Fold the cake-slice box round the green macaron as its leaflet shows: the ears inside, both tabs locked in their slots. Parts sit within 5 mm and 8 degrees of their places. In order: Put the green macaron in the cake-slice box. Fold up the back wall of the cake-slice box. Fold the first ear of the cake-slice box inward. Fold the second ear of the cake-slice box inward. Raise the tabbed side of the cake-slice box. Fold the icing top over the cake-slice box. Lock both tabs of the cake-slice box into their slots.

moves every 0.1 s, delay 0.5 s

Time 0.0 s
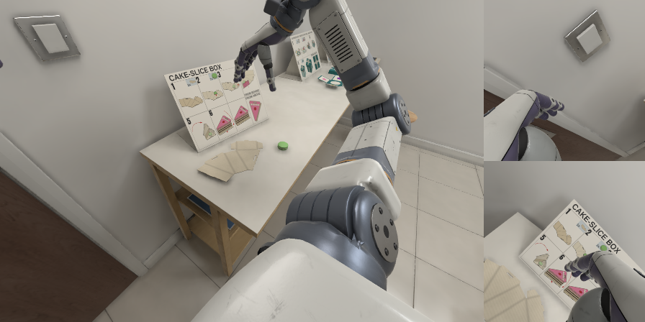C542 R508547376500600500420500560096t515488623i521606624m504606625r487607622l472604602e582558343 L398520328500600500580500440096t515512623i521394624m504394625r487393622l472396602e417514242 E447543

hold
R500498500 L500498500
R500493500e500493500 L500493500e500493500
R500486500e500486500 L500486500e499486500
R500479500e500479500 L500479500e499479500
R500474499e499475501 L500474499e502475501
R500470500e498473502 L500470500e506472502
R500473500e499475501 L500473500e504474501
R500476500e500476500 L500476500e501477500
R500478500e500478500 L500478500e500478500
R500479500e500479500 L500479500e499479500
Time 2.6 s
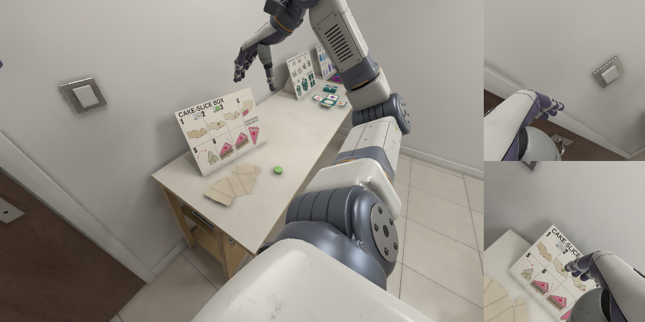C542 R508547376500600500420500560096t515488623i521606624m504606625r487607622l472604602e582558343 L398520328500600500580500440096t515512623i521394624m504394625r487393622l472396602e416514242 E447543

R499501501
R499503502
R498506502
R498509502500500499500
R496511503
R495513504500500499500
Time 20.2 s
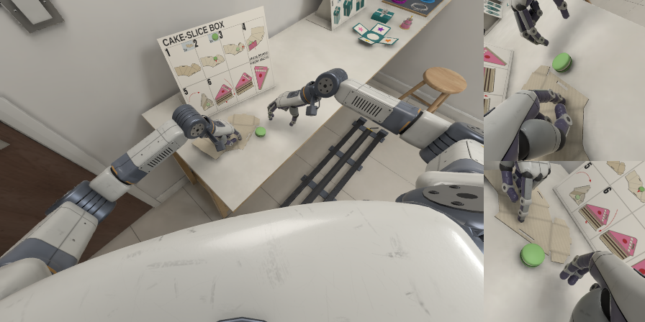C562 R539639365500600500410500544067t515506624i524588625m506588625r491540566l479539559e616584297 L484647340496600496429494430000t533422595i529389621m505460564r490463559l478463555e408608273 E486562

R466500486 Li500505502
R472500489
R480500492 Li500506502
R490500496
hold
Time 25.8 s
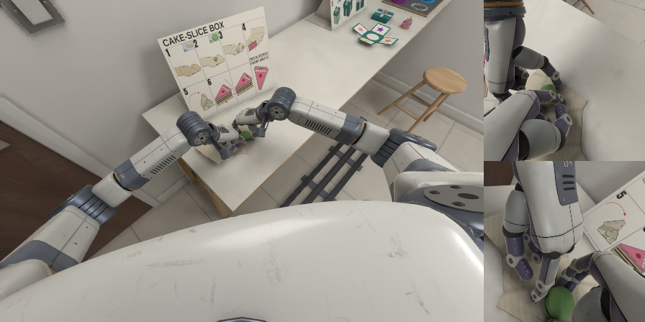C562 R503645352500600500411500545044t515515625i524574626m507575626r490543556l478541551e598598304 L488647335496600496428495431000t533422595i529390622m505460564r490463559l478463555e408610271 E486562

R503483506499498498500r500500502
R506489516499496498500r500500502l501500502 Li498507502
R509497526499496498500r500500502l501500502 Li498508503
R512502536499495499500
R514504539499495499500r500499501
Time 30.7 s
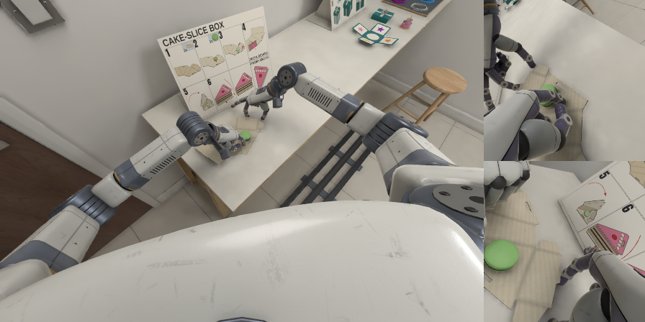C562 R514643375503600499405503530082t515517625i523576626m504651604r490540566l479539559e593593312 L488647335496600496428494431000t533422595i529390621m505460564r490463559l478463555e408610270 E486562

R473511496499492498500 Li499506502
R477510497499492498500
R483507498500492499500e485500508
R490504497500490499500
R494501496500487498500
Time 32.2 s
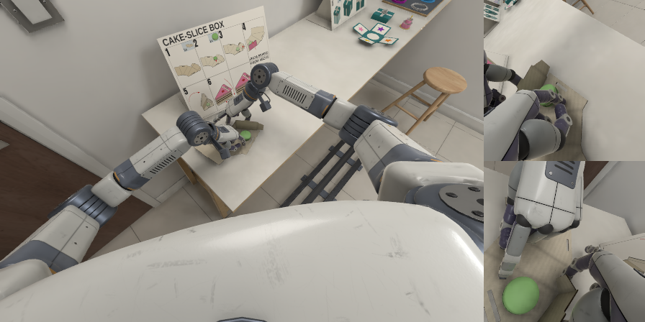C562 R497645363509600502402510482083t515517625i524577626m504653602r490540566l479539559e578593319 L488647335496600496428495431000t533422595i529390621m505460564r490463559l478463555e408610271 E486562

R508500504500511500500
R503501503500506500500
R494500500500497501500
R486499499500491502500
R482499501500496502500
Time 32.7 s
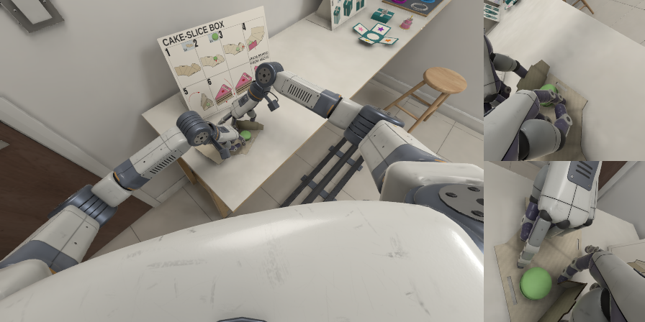C562 R502644362510599502403510479084t515517625i524578626m504653602r490540566l479539559e582592318 L488647335496600496428494431000t533422595i529390621m505460564r490463559l478463555e408610271 E486562

R484500506500505502500
R492501510499514502500
R500500512500518503500
R510500511500520504500
R515501507500518505500e523500489
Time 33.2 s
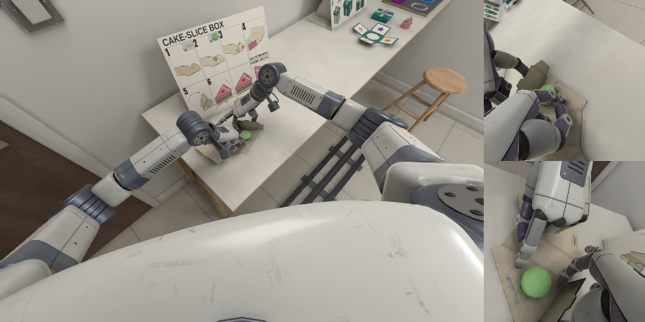C562 R502644363509600502402509483083t514517625i524577626m504653602r490540566l479539559e582593317 L488647335496600496428494431000t533422595i529390621m505460564r490463559l478463555e408610271 E486562

R513502504500511503500
R506501502
hold
R500501501500500500500
hold
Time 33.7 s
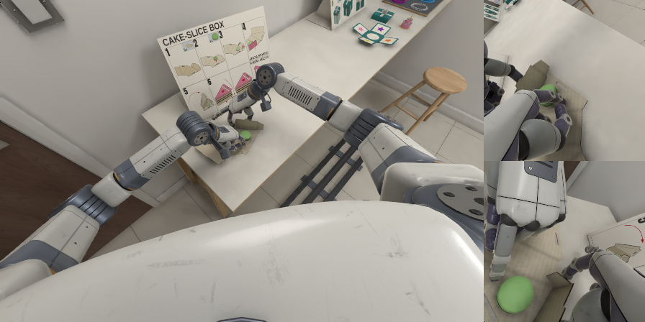C562 R499644367505600500400505503083t515517625i524577626m504653602r490540566l479539559e583594316 L488647335496600496428494431000t533422595i529390621m505460564r490463559l478463555e408610271 E486562

R505501500497501503500
R513501500491502507500
R521502500486503511500 Li498506503
R524503500484504513500 Li498507503
R522503500484506513500
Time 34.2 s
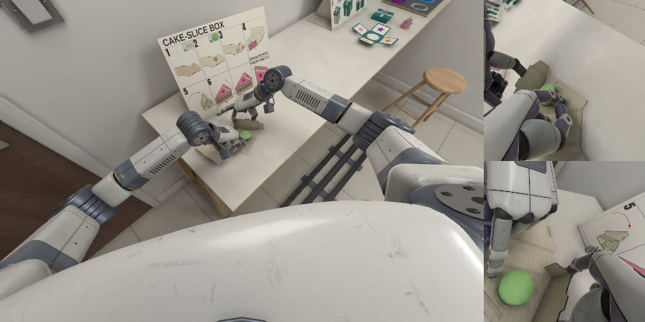C562 R502644368502600500401502513083t515517625i524577626m504653602r490540566l479539559e587594314 L488647335496600496428494431000t533422595i529390621m505460564r490463559l478463555e408610271 E486562

R519503500485507512500 Li498505502
R515502499488508509500
R511501499492510506500
R507501498495511504500 Li498505501
R504501497497512502500
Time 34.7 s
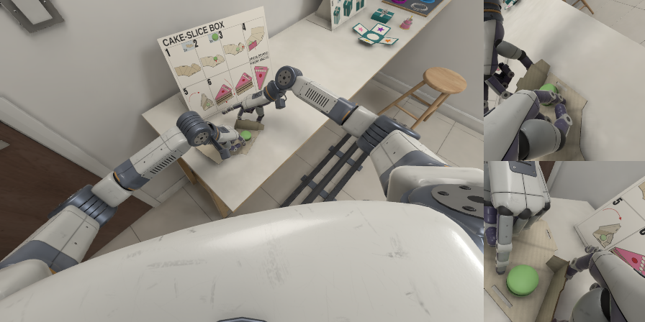C562 R508644367489598484402492517083t515517625i524577626m504653602r490540566l479539559e590595311 L488647335496600496428494431000t533422595i529390622m505460564r490463559l478463555e408610271 E486562

R502501496499512501500
R501501496500513500500 Li498507502
R501501495500513500500
R500501496500513500500
R500501495500514500500
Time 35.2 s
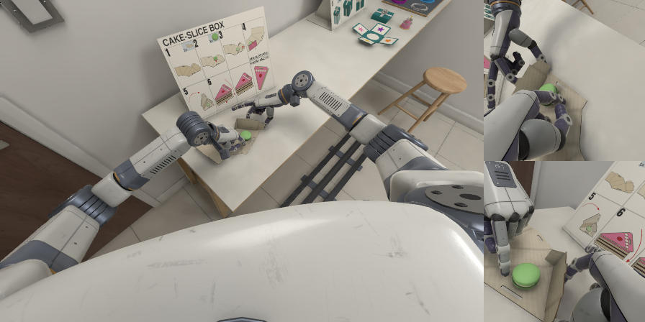C562 R515645365472591471408482534083t515517625i524577626m504653602r490540566l479539559e595598306 L488647335496600496428494431000t533422595i529390622m505460564r490463559l478463555e408610271 E486562

R499500496500514500500
R498500495499514501500 Li499507502
R496499496497513504500
R494500497495511506500e506500494
R492500499493508508500 Li498507503
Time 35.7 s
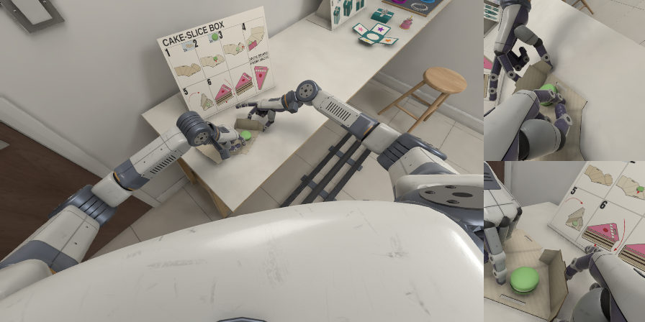C562 R515645363466591477417482553082t513518624i524577626m504653602r490540566l479539559e602598300 L488647335496600496428494431000t533422595i529390621m505460564r490463559l478463555e408610271 E486562

R489501501491501509500 Li498508503
R487502503491494509500
R487502506492489509500 Li499507503
R489502506494488509500
R493503504496492508500
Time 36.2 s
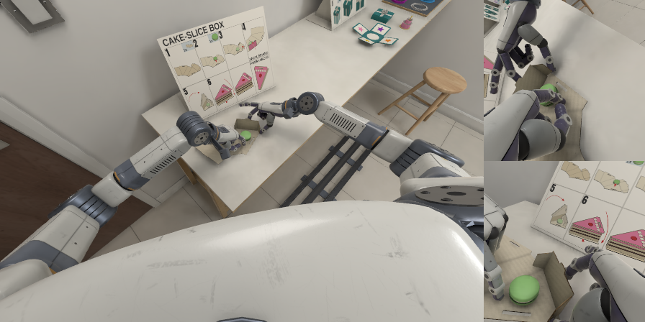C562 R514644362457589482432481571083t513517624i524577626m504653602r490540566l479539559e607597295 L488647335496600496428494431000t533422595i529390621m505460564r490463559l478463555e408610271 E486562

R498504501497499507500 Li499506502
R502506499499502506500 Li499505502
R503509499501501505500
R503513499503497505500t499500500 Li499505501
R503516499504493504500t497498500 Li499506501
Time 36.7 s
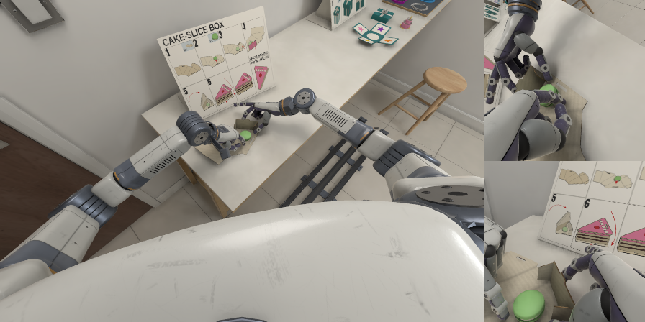C562 R508644362447578466428481567084t514516625i524577626m504653602r490540566l479539559e599603298 L488647335496600496428494431000t533422595i529391622m505460564r490463559l478463555e408610271 E486562

R503517499503493503500t495496500i500501500
Rt492493501
R499513498501498500500t491495501i500499500
hold
hold
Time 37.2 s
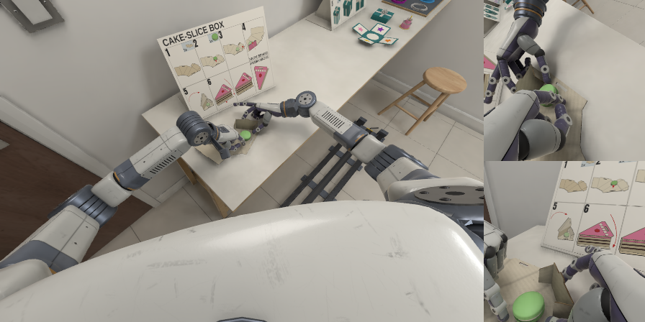C562 R508645363440572465429473566082t519519624i524577626m504653602r490540566l479539559e596606297 L488647335496600496428494431000t533422595i528390622m505460564r490463559l478463555e408610271 E486562

Li500507503
L499502500
L500496501
L500491501499501501500
L496488500501503498500
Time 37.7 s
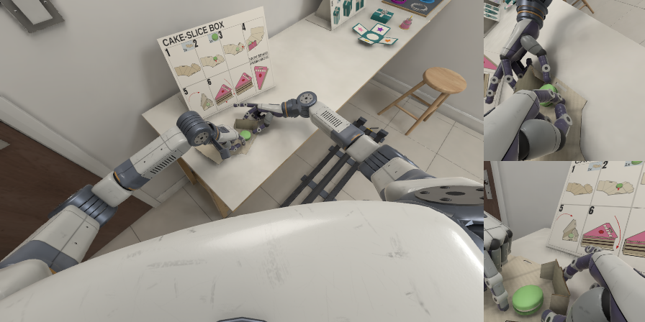C562 R509646363440571462426469560078t525523623i524579626m504653602r490540566l479539559e594608298 L488647335496600496428494430000t533422595i528390621m505460564r490463559l478463555e408610271 E486562

L484487498504505496500i501497499
R498511497501499499500 L471489496505508494500i501494498
R497512497501498499500 L457493493506510492500
R497511497501496499500 L450498491506512491500
R497511497501496500500 L449504488506512491500
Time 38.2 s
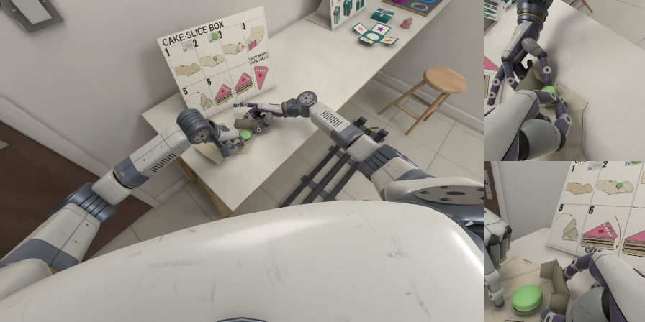C562 R509646363440571462426470560078t526523623i524578626m504653602r490540566l479539559e593607298 L488644334495600495428493431000t533422595i528396624m505460564r490463559l478463555e408609272 E486562

R497511497501496500500 L450511486505512491500
R497511497501497499500 L453516485505512491500
R497511497501498499500 L455518486505511491500
L463517488504509493500
L474513492502506495500
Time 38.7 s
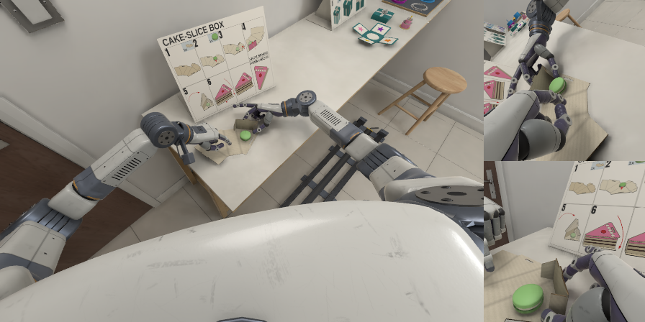C562 R509646363442571460424470557077t526523623i524578626m504653602r490540566l479539559e593607299 L471640331507600505418508443000t533422595i529391622m505460564r490463559l478463555e393606261 E486562

L487508495501504497500
hold
hold
hold
L500501502499500500500
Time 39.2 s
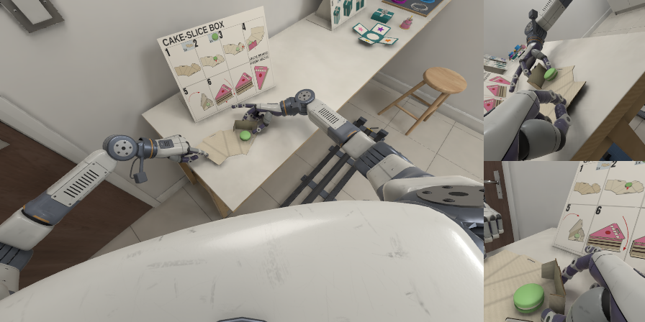C562 R509646363443571458422469554077t526524623i524578626m504653602r490540566l479539559e591607301 L451647324522597511412524460000t533422595i529391622m505460564r490463559l478463555e379600243 E486562

hold
L500504500499499500500
L502510496500498500500
R500511498501499499500 L503512496500497500500
R500511498501498499500 L503507500
R499511498501498499500 L503501504500499499500
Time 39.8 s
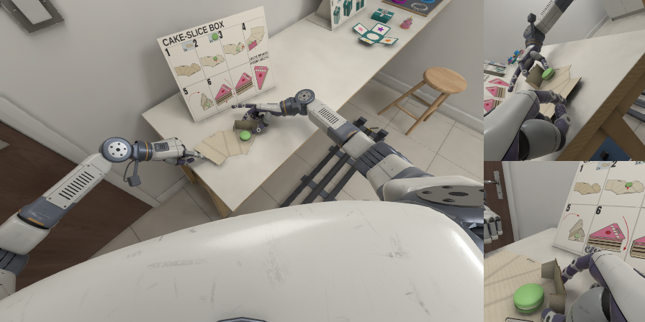C562 R509646362443571458422469554077t527524623i524578626m504653602r490540566l479539559e591607300 L449648323524597511411526462000t533422595i529391622m505460564r490463559l478463555e378600240 E486562

R499512498501497499500 L502497504501500498500
R499512497501497499500 L503494504502500495500
R499512497501497499500 L503492504504500491500
L507488506505500488500i499498499
L510484508507500486500
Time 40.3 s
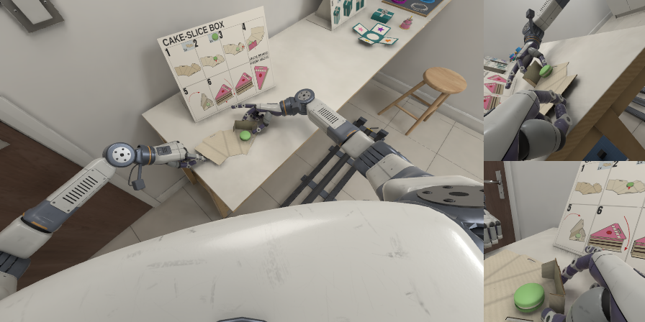C562 R509646363444571457421469553077t527524623i524578626m504653602r490540566l479539559e591607301 L450651322524597511413526459000t533422595i529391622m505460564r490463559l478463555e378601239 E486562

L514480513507502484500
L516480519507505483500i499498499
L518480526506507485500e521515522
L520481531505508488500i500498499
L521481536503508492500i500498499
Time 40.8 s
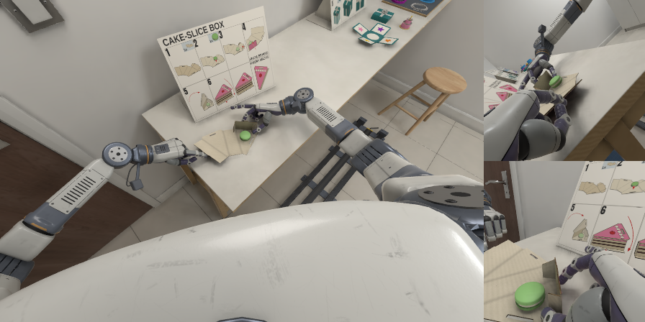C562 R509647362445571455419469550076t527525623i524578626m504653602r490540566l479539559e589607302 L453647324536592517417540461000t533422595i529392622m505460564r490463559l478463555e379603237 E486562

L521481540500508497500
R500511497501499499500 L517485534499507500500
L509492519
L502499506
hold
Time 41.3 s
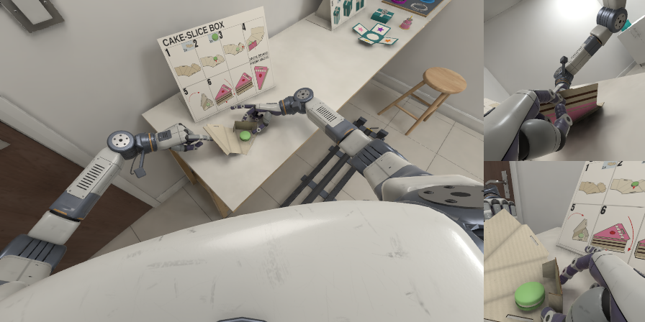C562 R509647362445571455419469550076t528525623i524579626m504653602r490540566l479539559e589607302 L462636335559578521426562474000t533422595i529391621m505460564r490463559l478463555e388610244 E486562

hold
hold
hold
L500502502
Li500500501
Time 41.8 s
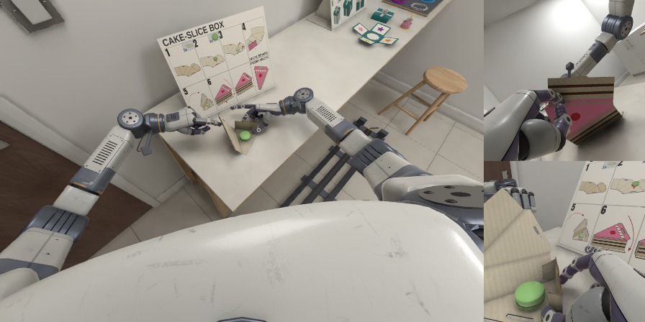C562 R509647362446571455419469550076t528525623i524579626m504653602r490540566l479539559e589607302 L468631345561577516425563480000t533422595i529389621m505460564r490463559l478463555e395609259 E486562

L500502502
Li500501501
Li500499500
L500501502
hold
L504499505500501501500i500500499
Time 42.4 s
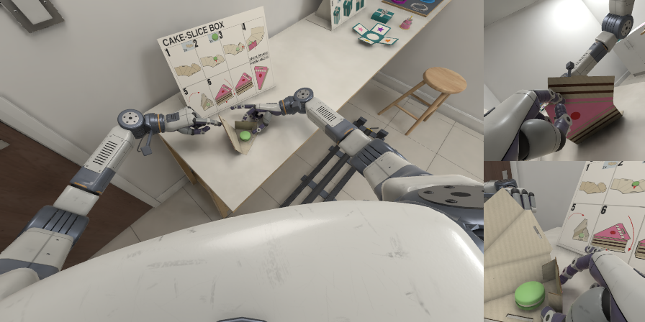C562 R509647362446571455419469550076t528525623i524579626m504653602r490540566l479539559e589607302 L468631345561577516425563480000t533422595i529389621m505460564r490463559l478463555e395610259 E486562

L508497509500502502500i500501500
L514495515499503504500i500500499
L519494518498505505500i500501500
L524492521498506507500i499501500
L528492521498508509500i499501500e518480539
L529494519498508511500i499500500
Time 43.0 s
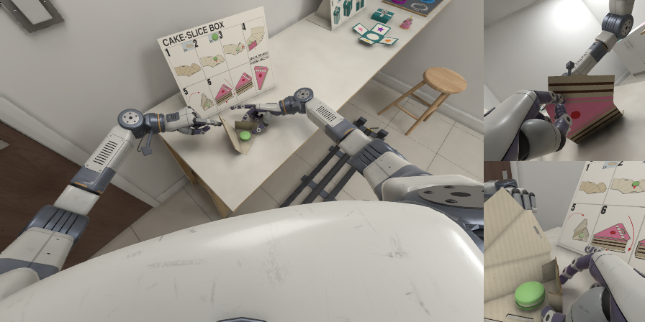C562 R509647362446571455419469550076t528525623i524579626m504653602r490540566l479539559e589607302 L468631346561578516425563480000t533422595i529389622m505460564r490463559l478463555e396609260 E486562

L527497516498508513500
L524502512499505513500i499500500
L521505509499502513500
L517509506499500512500i499499500
L513510504499499511500
